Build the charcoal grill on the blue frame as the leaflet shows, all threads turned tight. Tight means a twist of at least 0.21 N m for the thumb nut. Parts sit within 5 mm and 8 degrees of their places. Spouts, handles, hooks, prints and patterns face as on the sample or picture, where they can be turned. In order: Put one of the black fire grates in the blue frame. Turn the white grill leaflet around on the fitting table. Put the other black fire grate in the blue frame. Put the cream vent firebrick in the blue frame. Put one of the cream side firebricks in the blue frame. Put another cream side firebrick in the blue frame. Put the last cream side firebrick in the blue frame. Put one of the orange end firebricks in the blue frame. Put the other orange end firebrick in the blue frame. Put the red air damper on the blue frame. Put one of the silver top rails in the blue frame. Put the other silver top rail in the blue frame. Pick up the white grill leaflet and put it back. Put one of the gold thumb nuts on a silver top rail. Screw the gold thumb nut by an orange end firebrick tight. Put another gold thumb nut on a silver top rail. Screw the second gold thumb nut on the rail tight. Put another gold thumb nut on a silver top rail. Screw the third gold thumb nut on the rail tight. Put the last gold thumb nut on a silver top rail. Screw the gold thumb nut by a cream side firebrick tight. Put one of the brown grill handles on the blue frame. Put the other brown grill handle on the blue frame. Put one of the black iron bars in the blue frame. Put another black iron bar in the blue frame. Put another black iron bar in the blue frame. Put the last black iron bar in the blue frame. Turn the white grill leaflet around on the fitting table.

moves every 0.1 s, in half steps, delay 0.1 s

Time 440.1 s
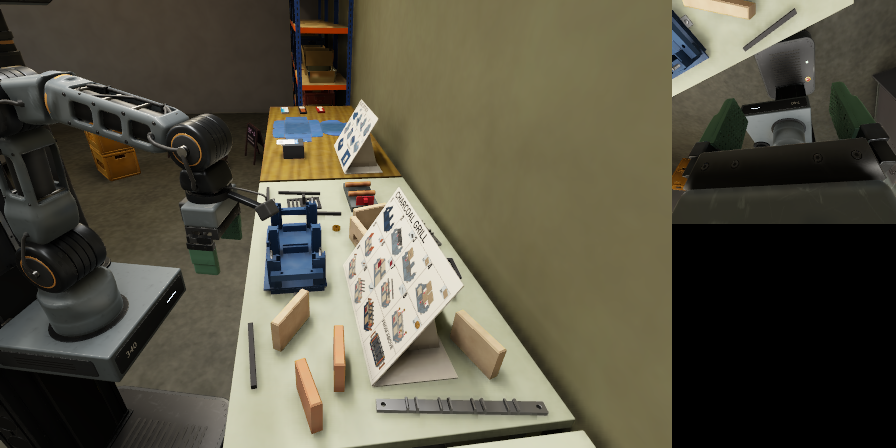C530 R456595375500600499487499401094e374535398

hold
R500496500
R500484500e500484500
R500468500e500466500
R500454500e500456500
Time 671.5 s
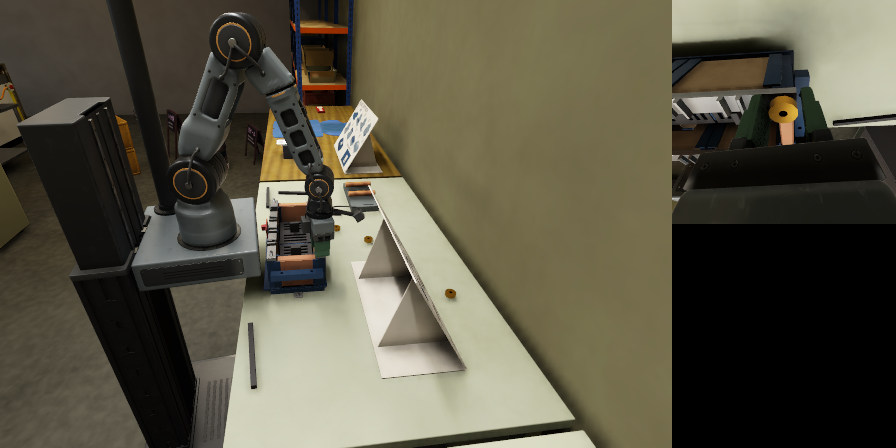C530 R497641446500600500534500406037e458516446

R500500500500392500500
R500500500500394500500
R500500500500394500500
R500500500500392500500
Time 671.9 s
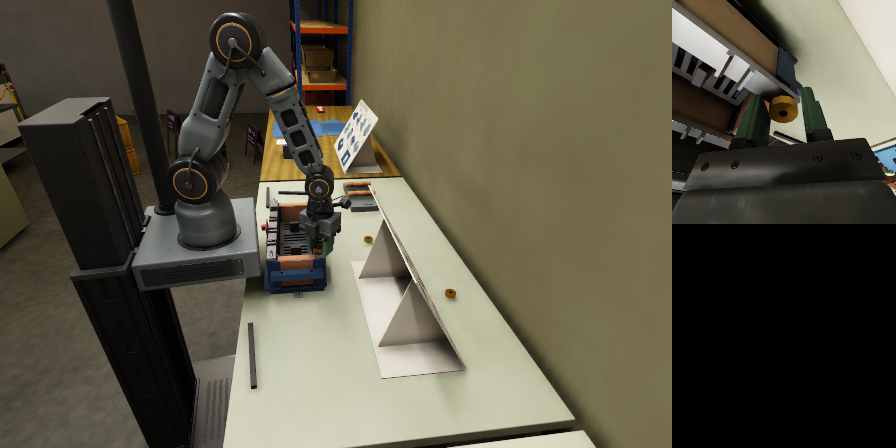C530 R497641446500600500591500458037e458516446

R500500500498392500500
R500500500498394500500
R500498500500396500500
R500498500500408500500
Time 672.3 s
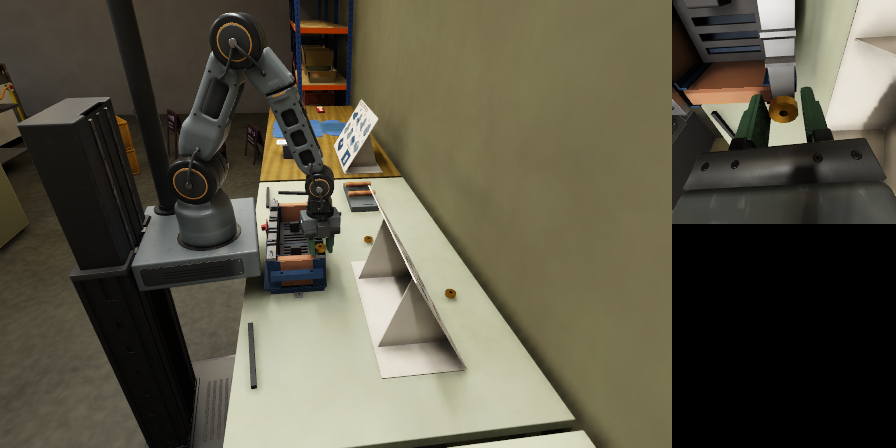C530 R497641446500600499594500534037e458516447

R500500500500426500500
R500500500500458500500
R500500500500486500500
hold
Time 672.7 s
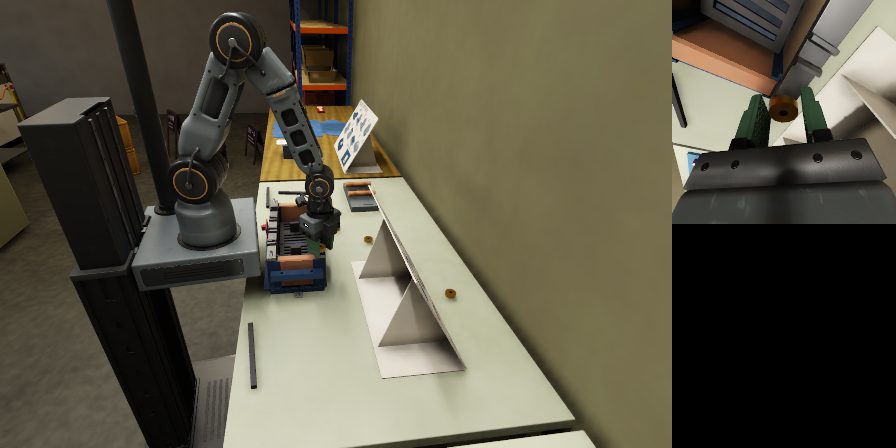C530 R497641446500600499570500571037e458516447

hold
R500500500500500500463
hold
hold
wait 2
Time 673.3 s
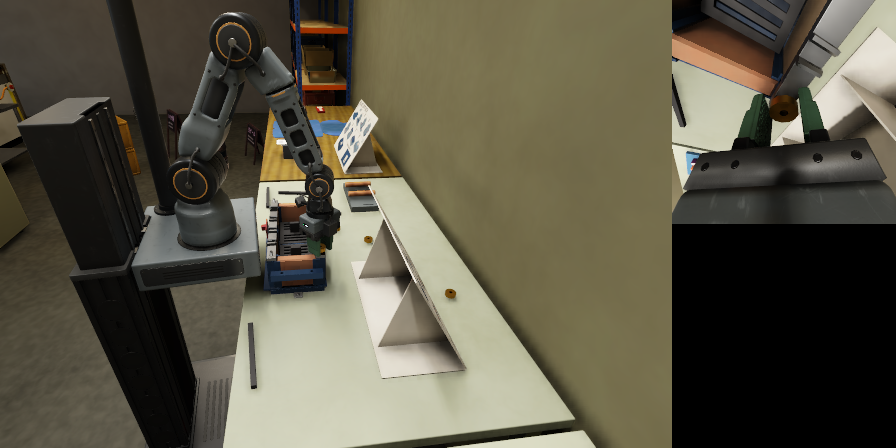C530 R497641446500600499570500571033e458516447

hold
R500500500500516500500
R500500500500542500500
R500500500500570500500
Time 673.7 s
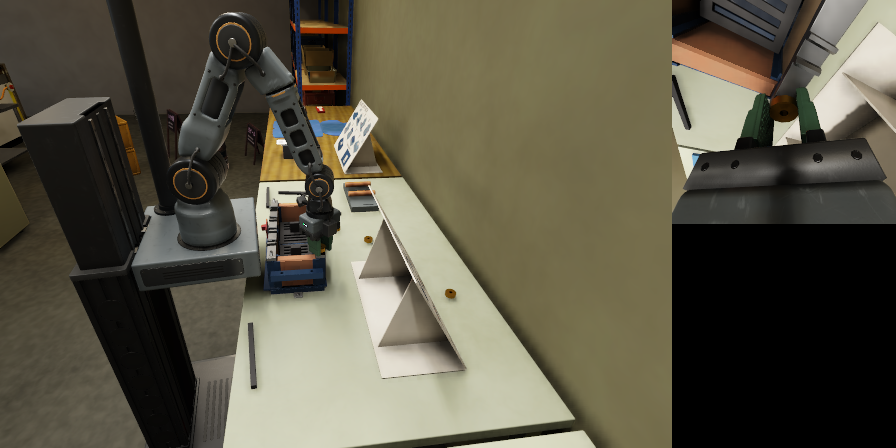C530 R497641446500600499576500565028e458516447

R500500500500592500500
R500500500500604500500
R500500500500606500500
R500500500500606500500
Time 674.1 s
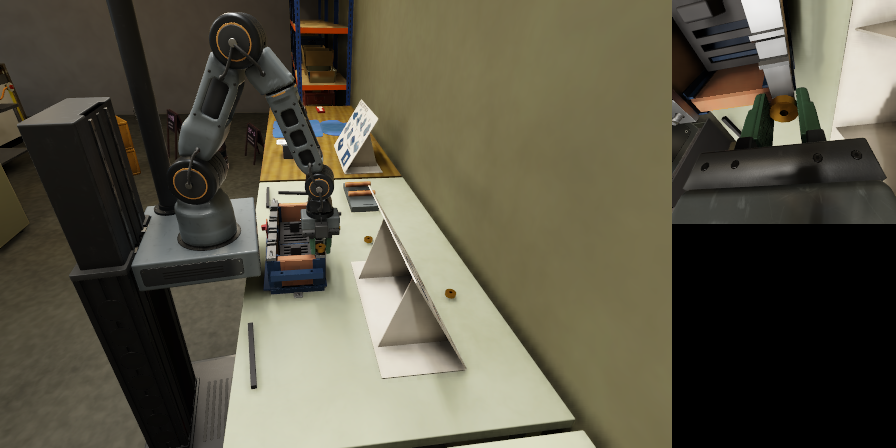C530 R497641446500600499600500503028e458516447

R502500500500608500500
R502500500500608500500
R502500500500608498500
R502500500500606498500
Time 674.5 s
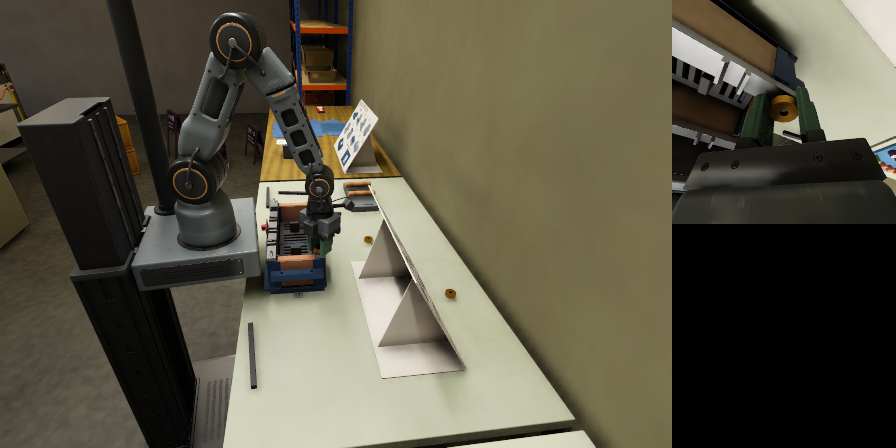C530 R497641446499600499573500431028e458516447

R502500500500606500500
R502500500500608500500
R502500500500608500500
R502500500500608500500
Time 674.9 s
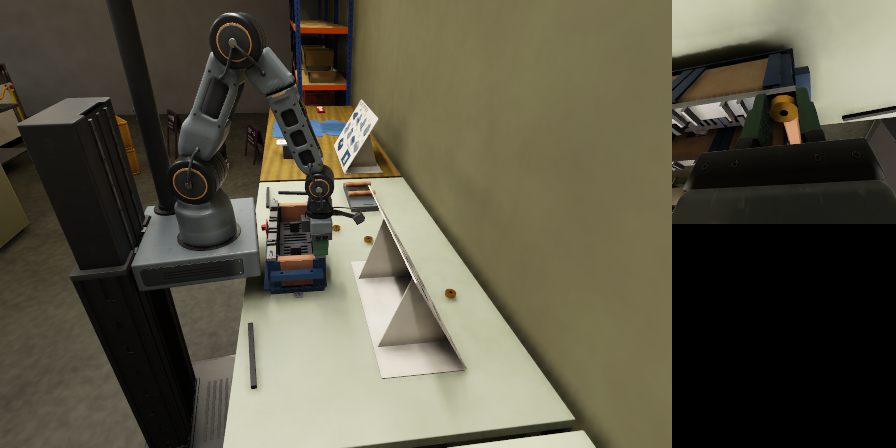C530 R497641446499600500503500400028e458516447

R502500500500608498500
R502500500500608498500
R502500498500606500500
R502500498500606500500
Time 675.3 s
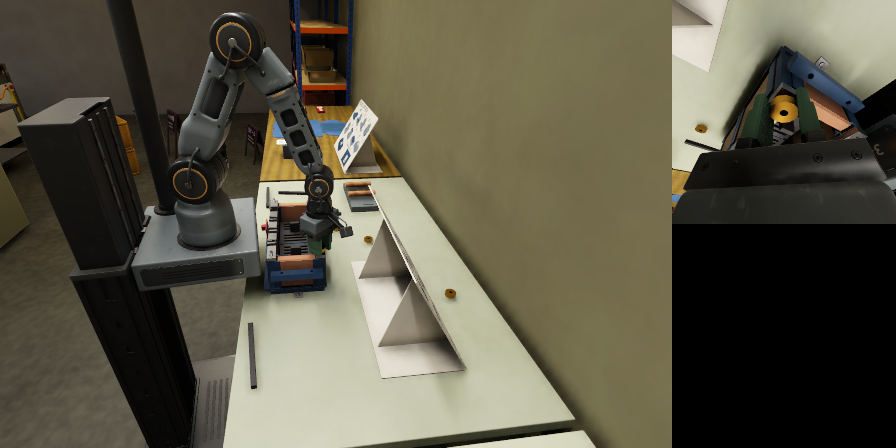C530 R497641446500600500431500428028e458516447

R502498498500608500500
R502498498500608500500
R500498498500608500500
R500498498500608500500
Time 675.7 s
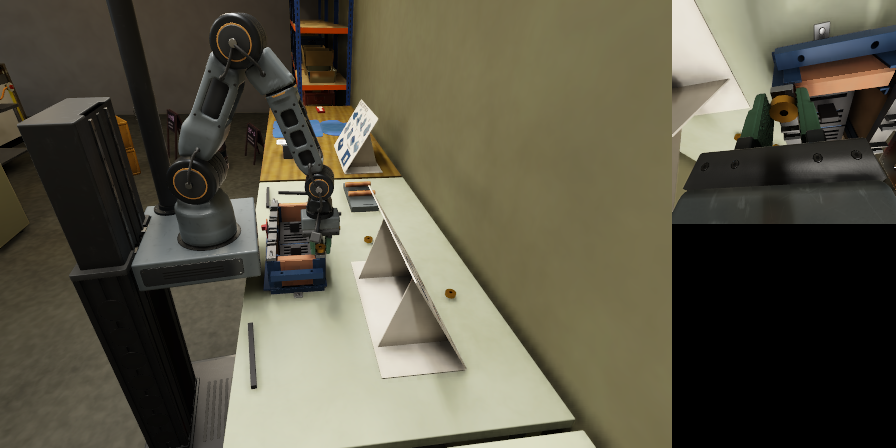C530 R497642446500600500400500497028e458516447

R500498498500608500500
R500498500500606500500
R500498500500606500500
R500498500500600500500
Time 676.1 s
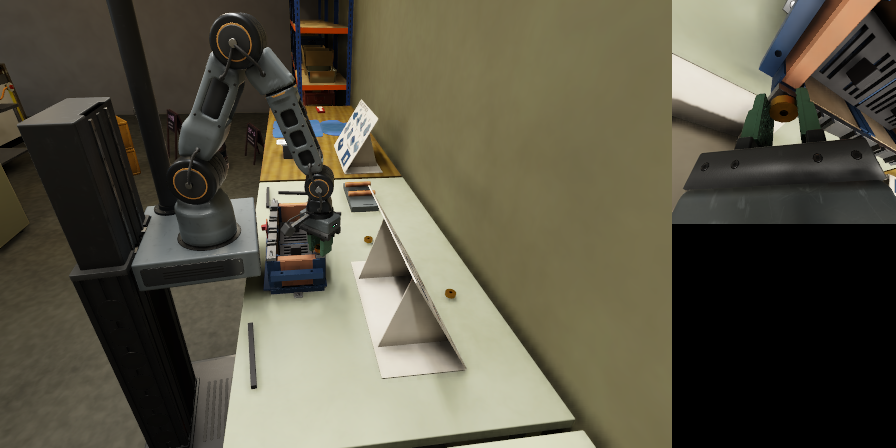C530 R497642446500600500427500569028e458516447

R500498500500584500500
R500498500500558500510
R500498500500528500509
hold
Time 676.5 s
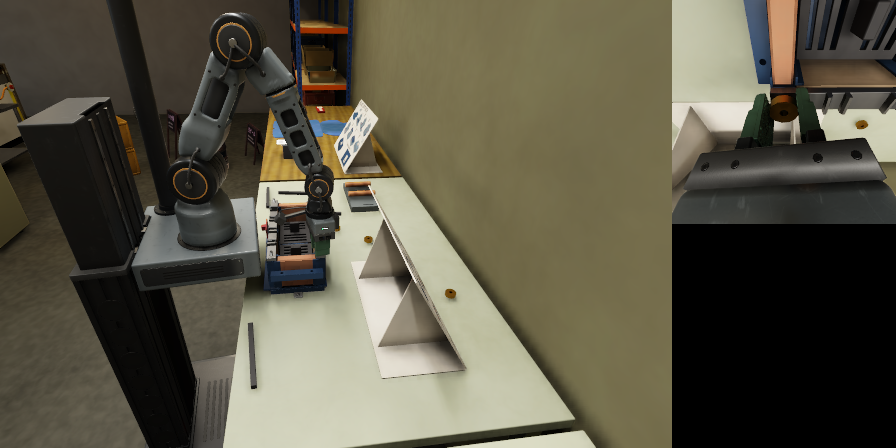C530 R497642446500600500473500596030e458516447

hold
R500500500500484500500
R500500500500458500500
R500500500500430500500
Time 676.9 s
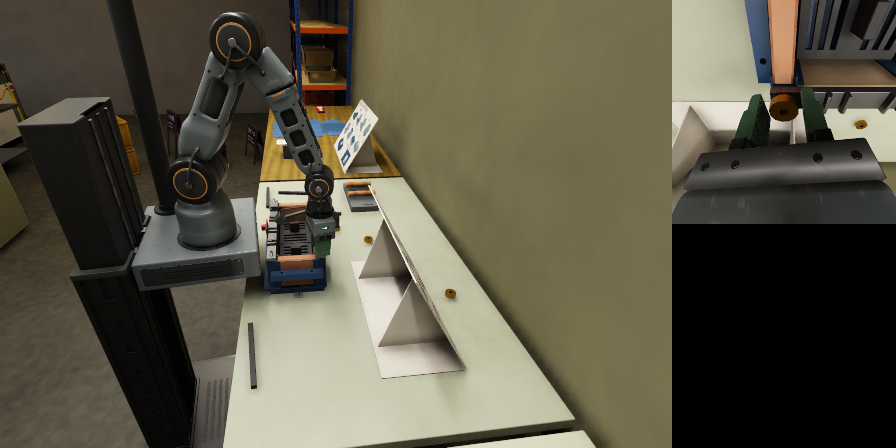C530 R497641446500600500466500594037e457516447

R500500500500408500500
R500500500500396500500
R500500500500392500500
R500500498500392500500
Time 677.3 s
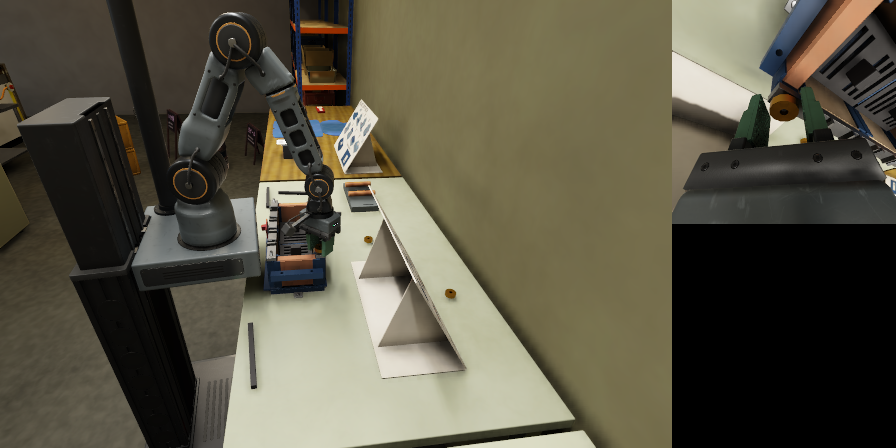C530 R497641446500600500414500552037e457516447

R500500498500394500500
R500500500500394500500
R500500500498392500500
R500500500498392500500
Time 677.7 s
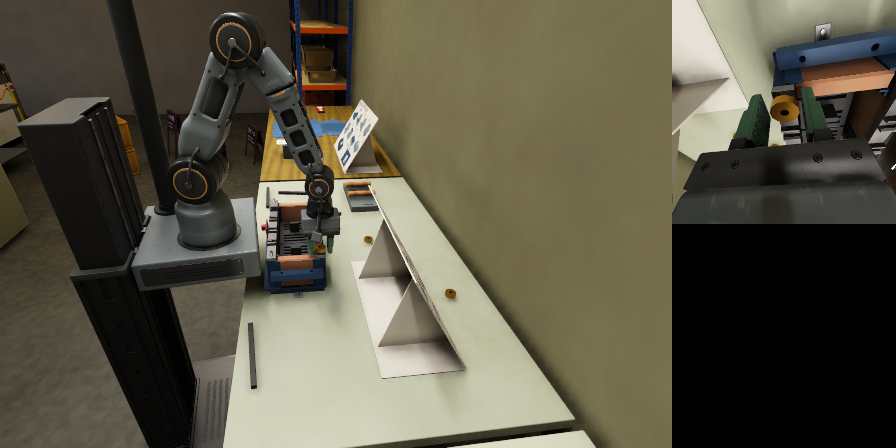C530 R497641446500600500403500476037e458516446

R500500500500394500500
R500500500500394500500
R500500500500392500500
R500500500500392500500
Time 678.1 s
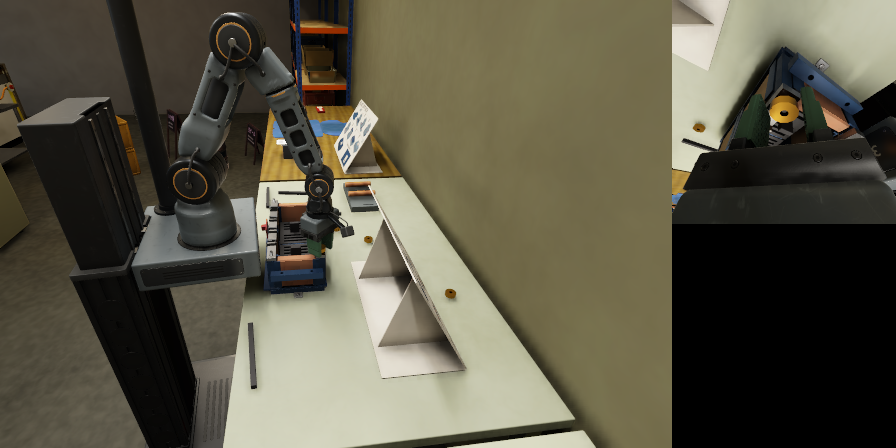C530 R497641446500600500449500414037e458516447

R500500500500394500500
R500500500500394500500
R500500500500392500500
R500500500500392500500
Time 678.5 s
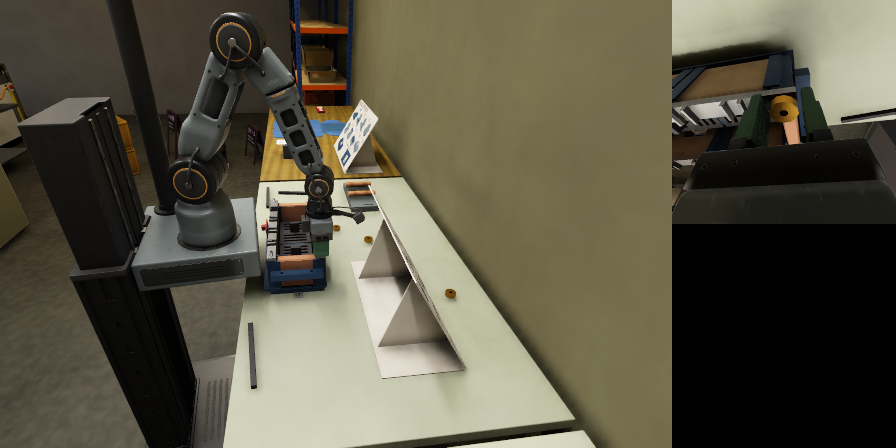C530 R497641446500600500524500403037e458516446

R500500500498392500500
R500500500498394500500
R500500500500394500500
R500500500500394500500
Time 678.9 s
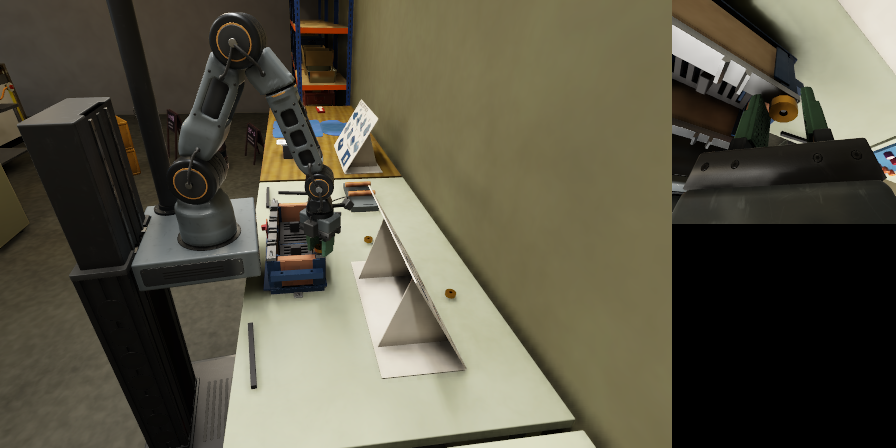C530 R497641446500600500586500449037e458516447

R500500500500392500500
R500500500500392500500
R500500500500394500500
R500500500500402500500
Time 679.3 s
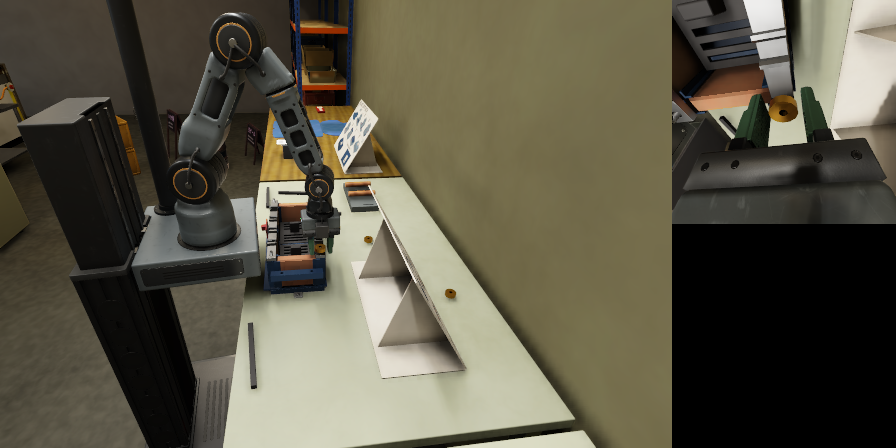C530 R497641446500600500597500525037e458516447

R500498500500416500500
R500500500500440500500
R500500500500472500500
hold
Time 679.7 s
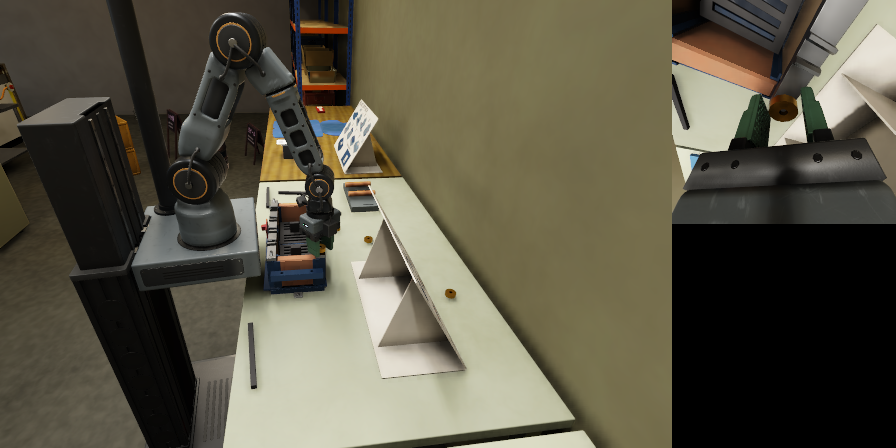C530 R497641446500600500571500571037e458516447

hold
R500500500500500500463
hold
hold
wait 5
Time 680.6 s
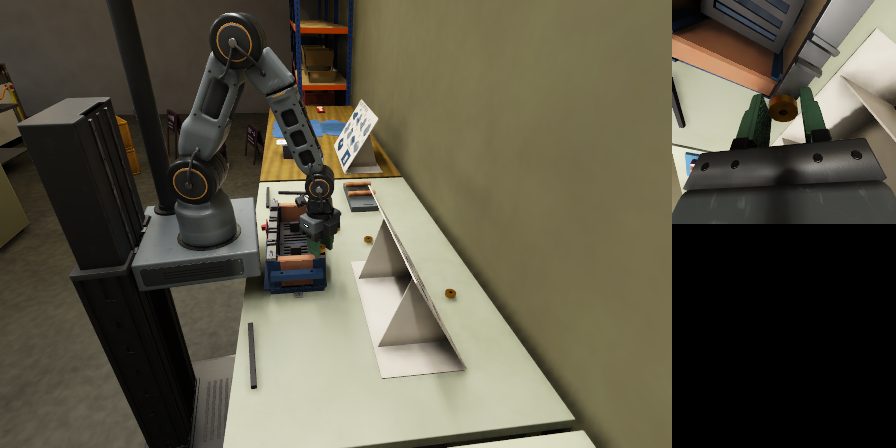C530 R497641446500600500570500571031e458516447

hold
hold
R500500500500506500500
R500500500500528500500
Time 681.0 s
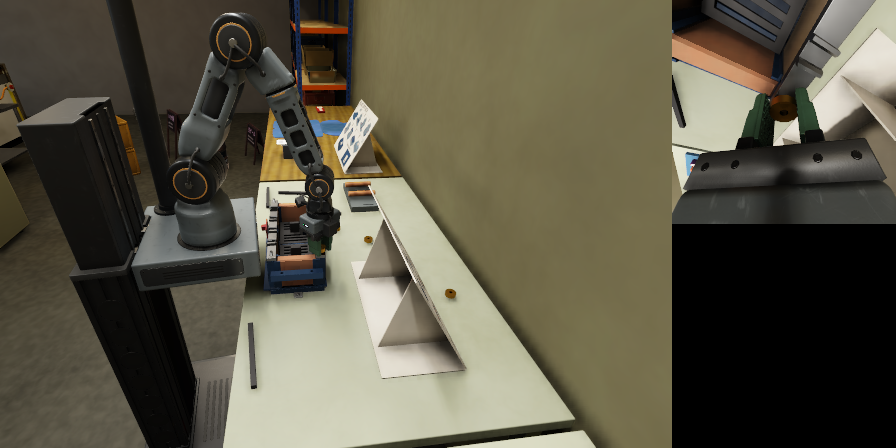C530 R497641446500600500570500571027e458516447

R500500500500556500500
R500500500500582500500
R500500500500598500500
R500500500500606500500
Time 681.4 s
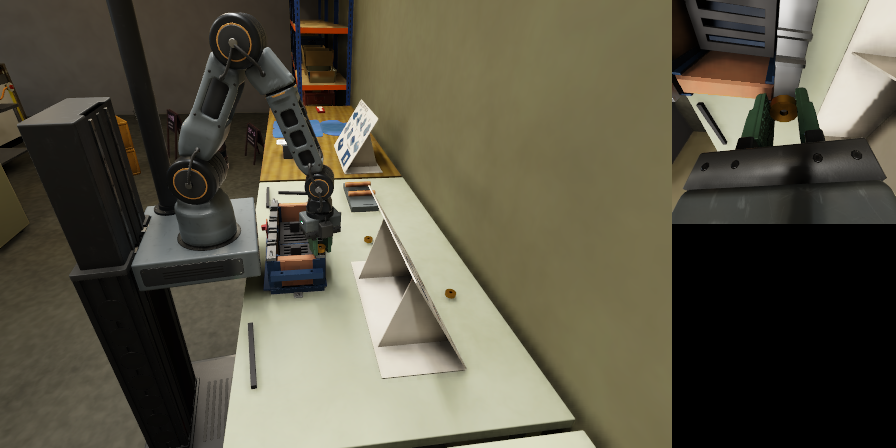C530 R497641446500600500595500532027e458516447

R500500500500608500500
R500498500500608500500
R500498500500608500500
R500498500500606500500
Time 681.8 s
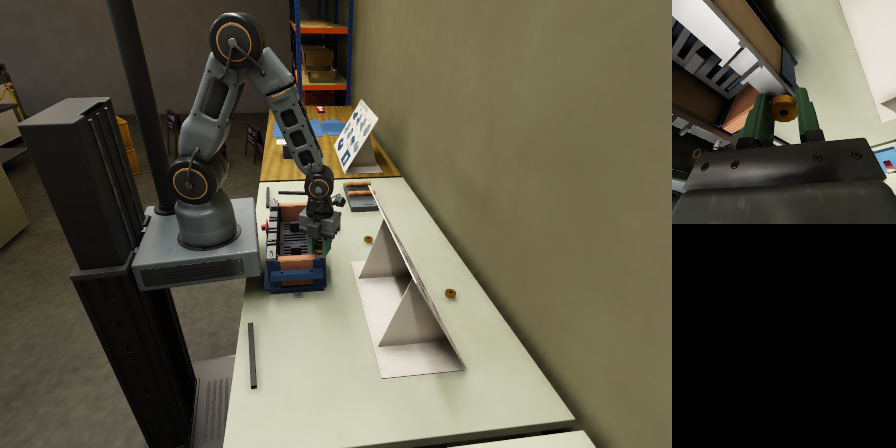C530 R497642446500600500590500455027e458516446

R500498500500606500500
R502498500500608500500
R502498500500608500500
R502498500500606500500
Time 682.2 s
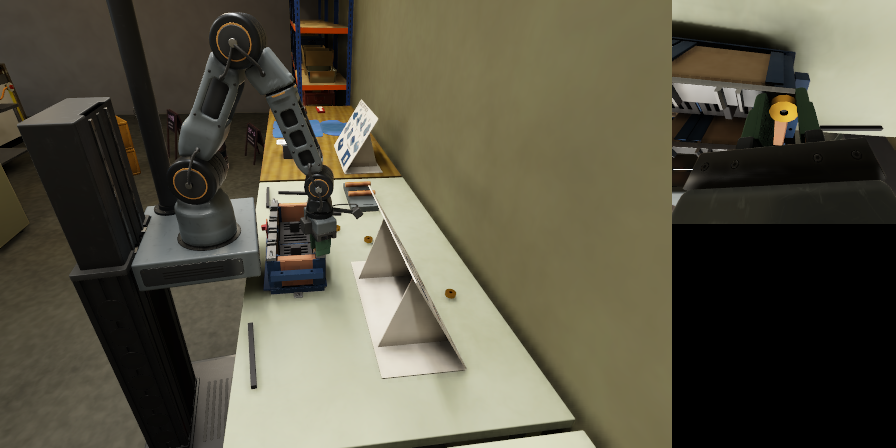C530 R497642446500600500532500405027e458516447

R502498500500606500500
R500498500500608500500
R500498500500608500500
R500498500500608500500
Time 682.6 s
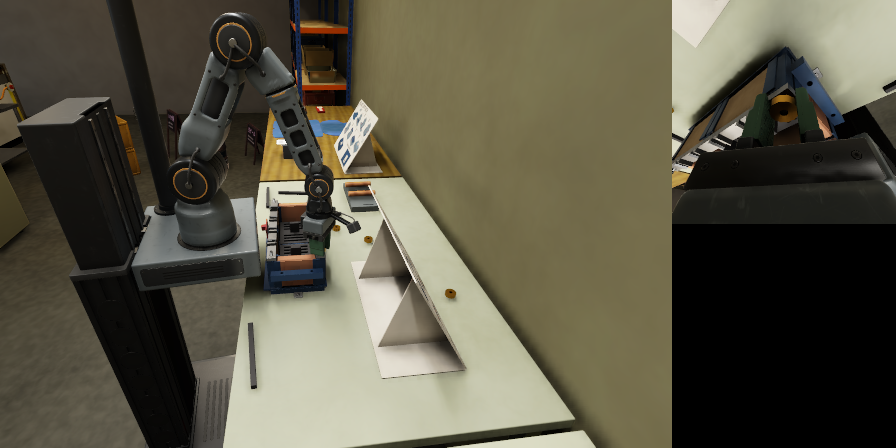C530 R497642446500600499455500411027e458516447

R500498500500608500500
R500498500500606500500
R500498500500606500500
R500498500500608500500
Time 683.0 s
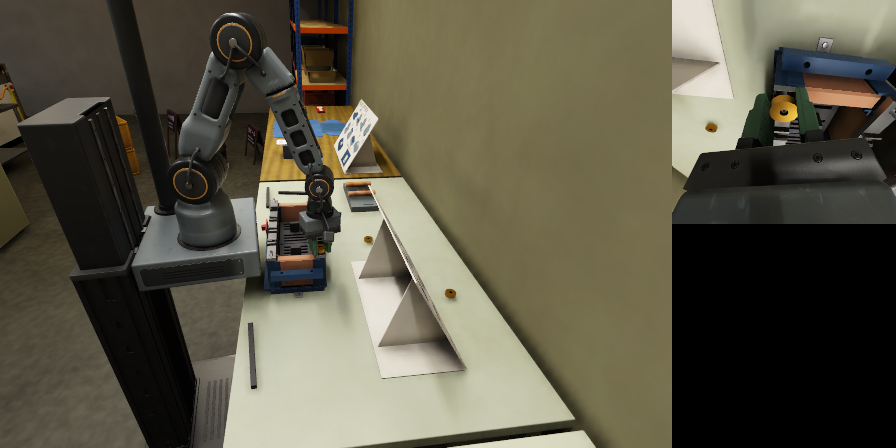C530 R497642446500600499405500468027e458516447

R500498500500608500500
R500498500500608500500
R500498500500608500500
R500498500500606500500
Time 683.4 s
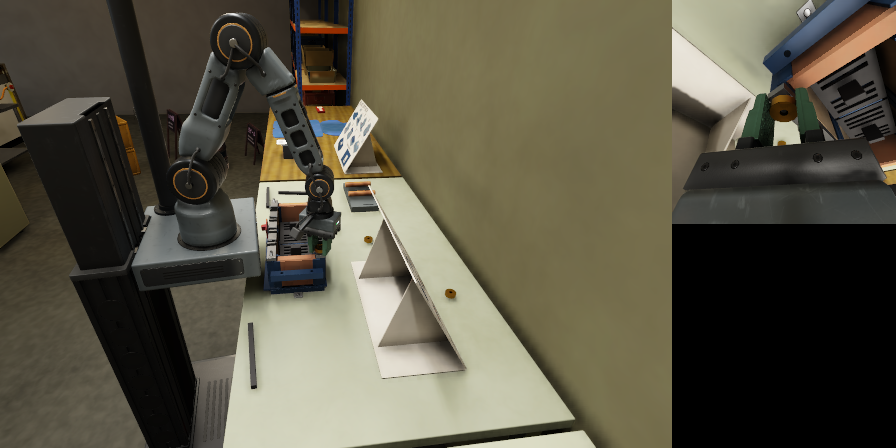C530 R497642446500600499411500545027e458516447

R500498500500604498500
R500498500500592498500
R500498500500574500510
R500498500500542500500
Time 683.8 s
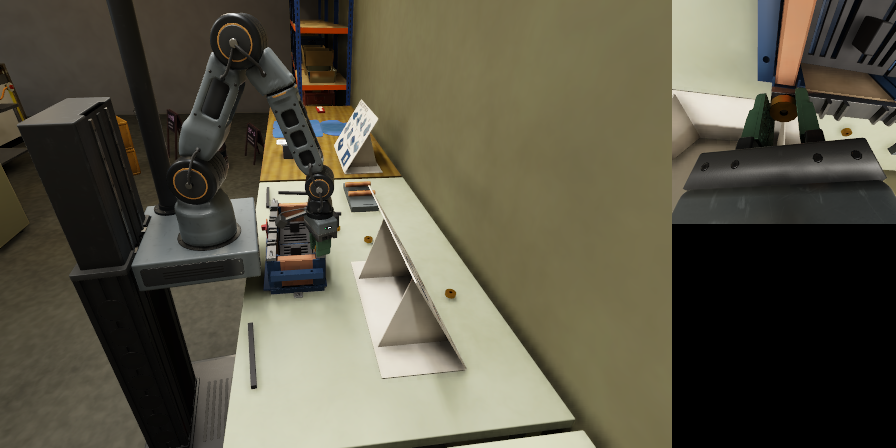C530 R497642446500600500462500592027e458516447

R500498500500516498500
hold
hold
hold
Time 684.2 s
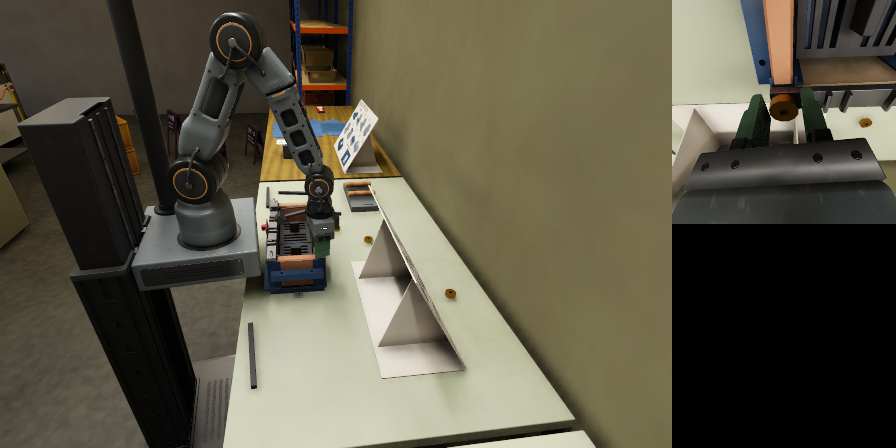C530 R497641446500600500474500597037e458516447

R500500500500494500500
R500500500500470500500
R500500500500444500500
R500500500500418500500
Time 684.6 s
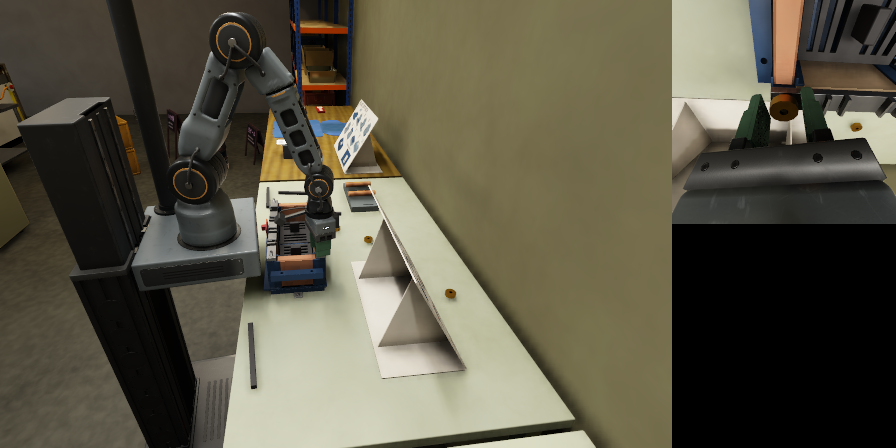C530 R497641446500600500460500592037e458516447

R500500500500402500500
R500500500500394500500
R500500500500392500500
R500498498500392500500
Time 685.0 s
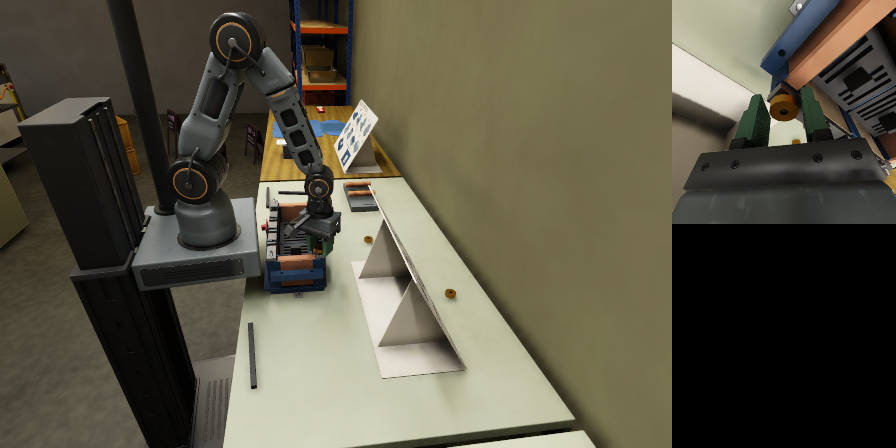C530 R497641446500600500410500543037e458516447

R500498498500394500500
R500500500500394500500
R500500500498392500500
R500500500498392500500
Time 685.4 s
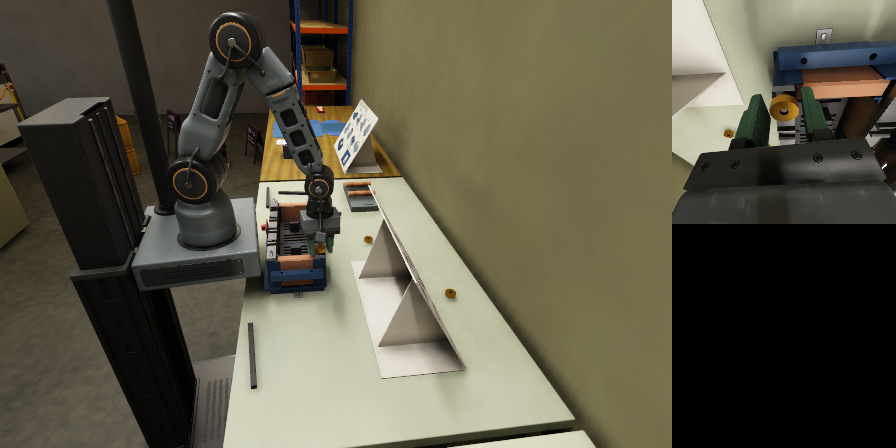C530 R497641446500600500406500467037e457516446

R500500500500394500500
R500500500500394500500
R500500500500392500500
R500500500500392500500
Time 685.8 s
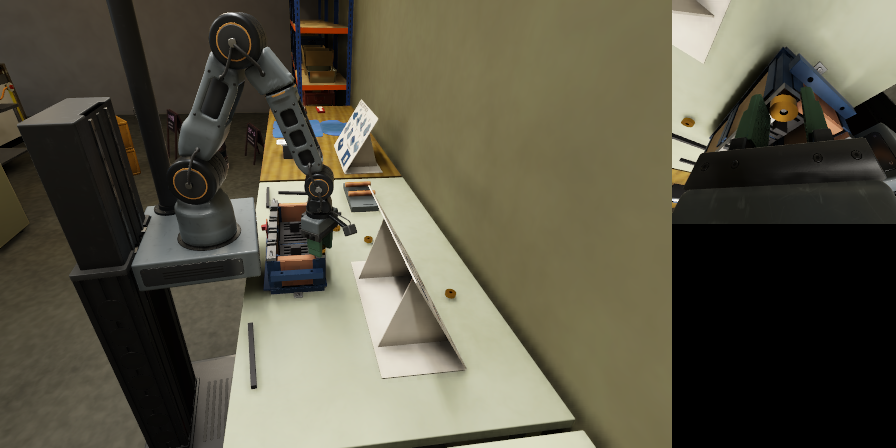C530 R497641446500600500457500410037e457516447

R500500500500394502500
R500500500500394500500
R500500500500392500500
R500500500500392500500
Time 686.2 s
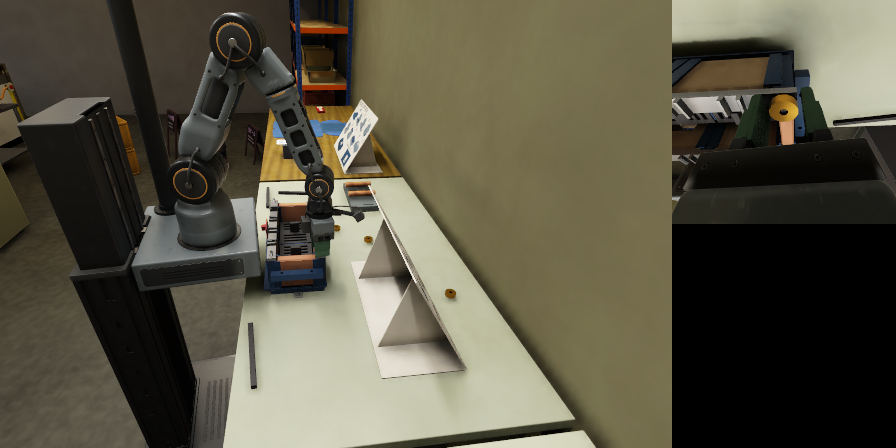C530 R497641446500600500534500406037e458516447

R500500500500392500500
R500500500500394500500
R500500500500394500500
R500500500500392500500
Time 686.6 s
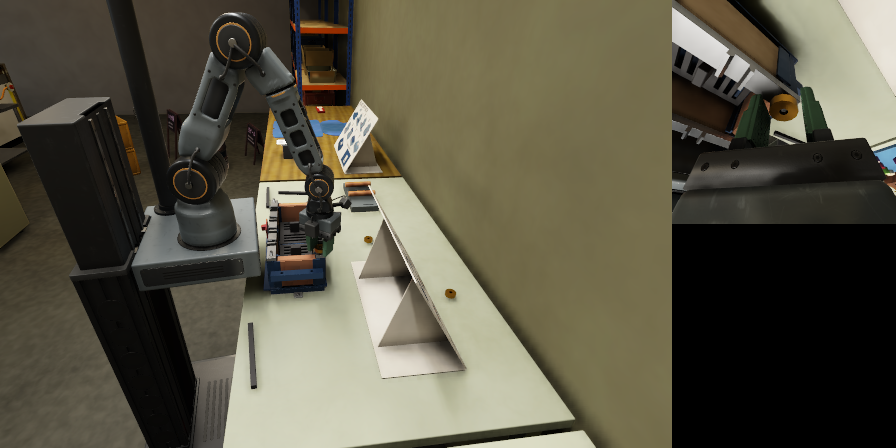C530 R497641446500600500591500457037e458516446

R500500500500392500500
R500500500500394500500
R500500500500396500500
R500500500500408500500
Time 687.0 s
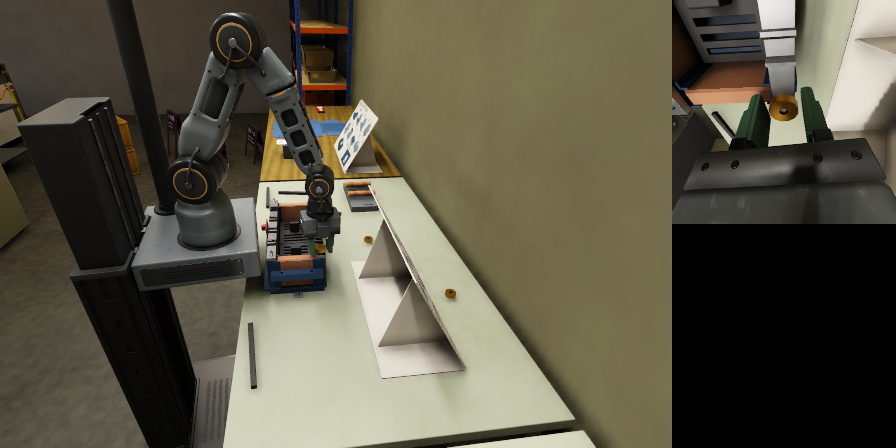C530 R497641446499600500594501534037e458516447

R500500500500426500500
R500500500500458498500
R500500500500484498500
R500498500500498500500
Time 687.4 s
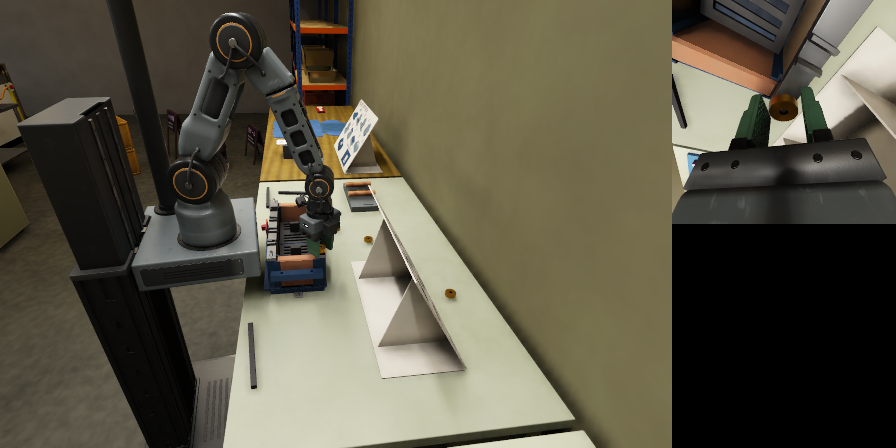C530 R497641446500600500570500571037e458516447

hold
hold
R500500500500500500463
hold
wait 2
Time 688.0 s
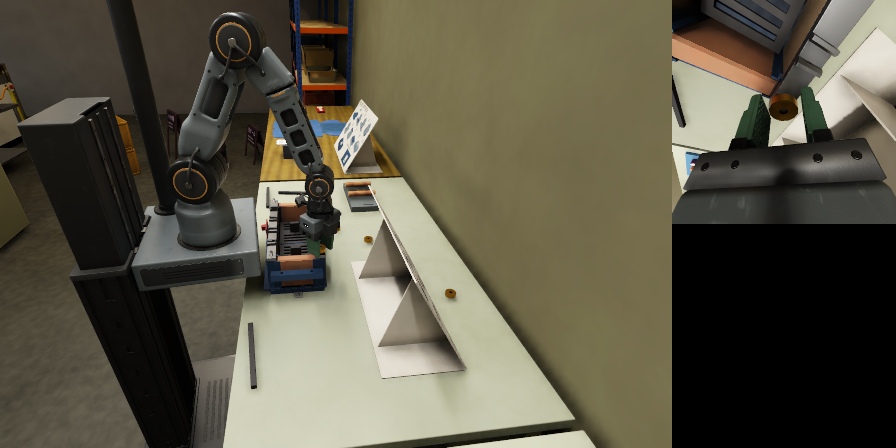C530 R497641446500600500570500571037e457516447

hold
hold
R500500500500506500500
R500500500500530500500
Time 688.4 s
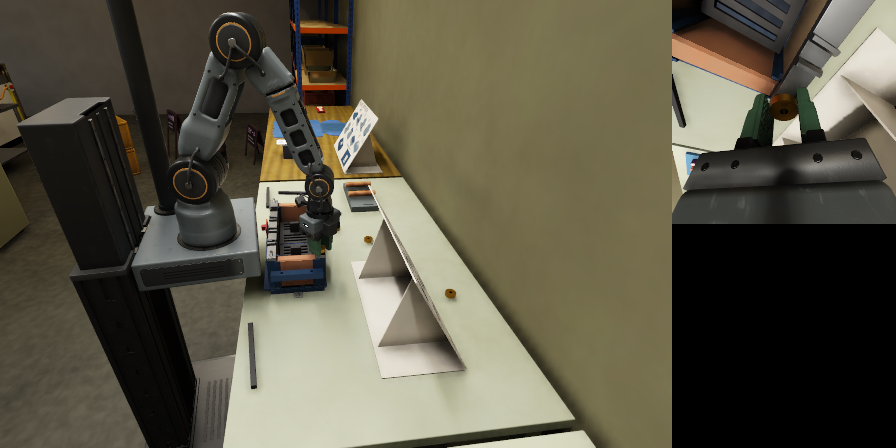C530 R497641446500600500570500571029e457516447

R500500500500558500500
R500500500500582500500
R500500500500598500500
R500500500500606500500
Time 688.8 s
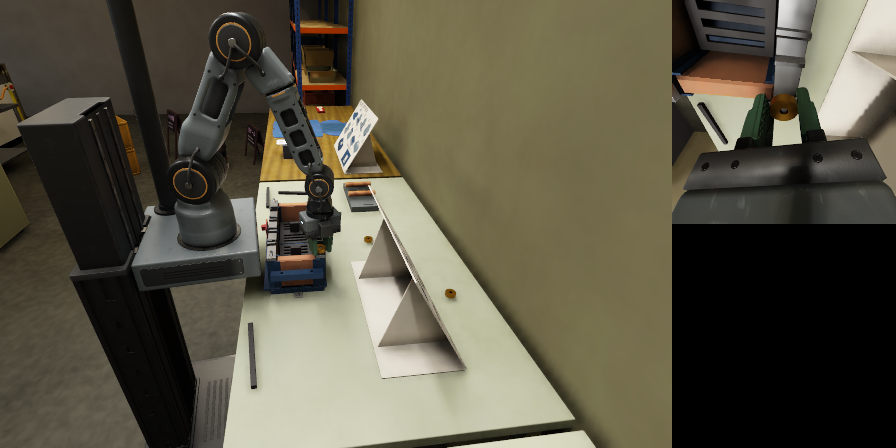C530 R497641446500600500595500532029e457516447

R500500500500608500500
R500500500500610500500
R502500500500610500500
R502500500500608500500
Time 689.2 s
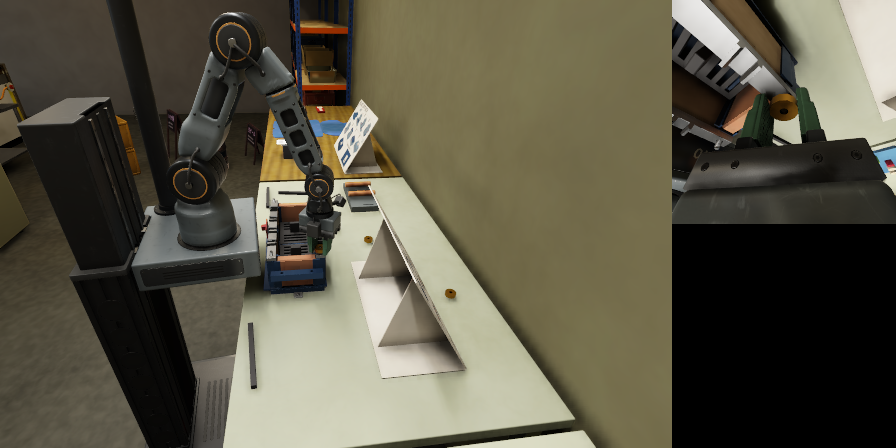C530 R497641446500600500589500454029e457516447

R502500500500608500500
R502500500500610500500
R502500500500610500500
R502500500500608500500
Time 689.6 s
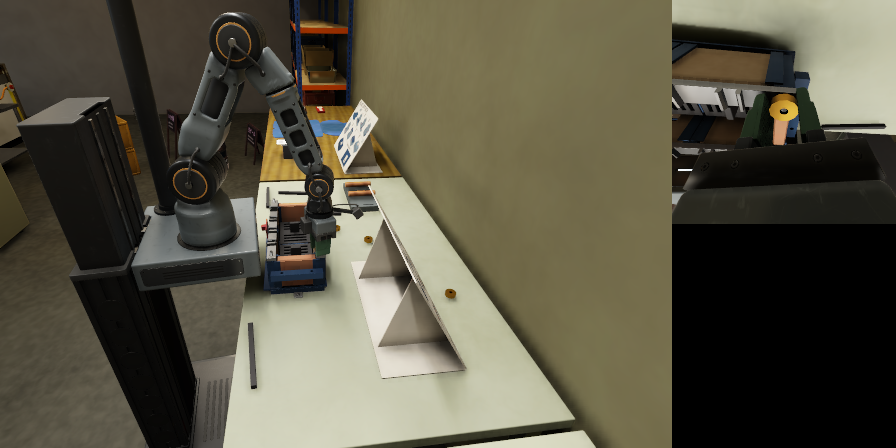C530 R497641446500600500539500408029e458516447

R502500500500608500500
R502500500500608500500
R502500500500608500500
R502500500500608500500
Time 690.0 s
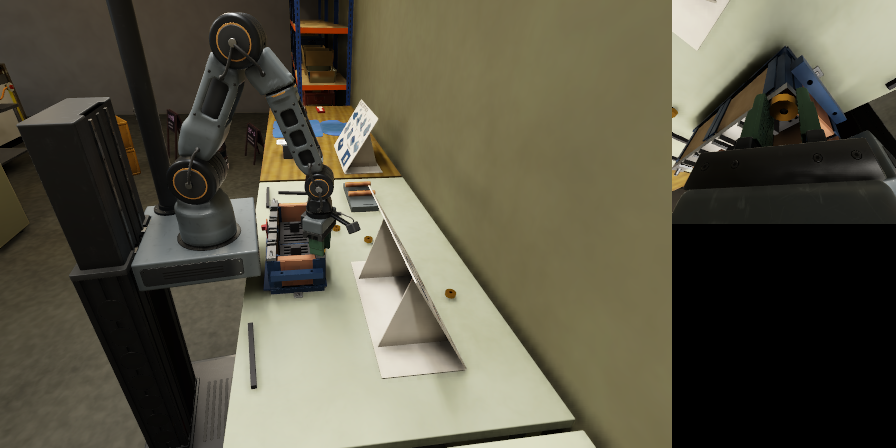C530 R497641446500600500452500412029e458516447

R502500500500610500500
R502500500500610500500
R500500498500608500500
R500500498500608500500
